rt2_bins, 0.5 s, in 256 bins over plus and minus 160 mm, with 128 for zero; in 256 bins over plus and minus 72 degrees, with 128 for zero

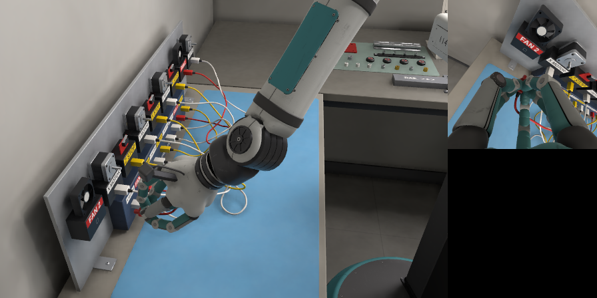R 784 155 165, 69 -27 -67, -53 -82 -21, 6, tips 0 -10 142, 7 -3 140, 5 7 141, -3 13 143, -11 -9 144. Camera 723 708 688, -10 -80 -59, -99 14 -1

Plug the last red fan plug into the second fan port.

0 168 127 115 129 123 128 255 128 128 128 128 128 128 128 128 128 128 128 128 128 128 128
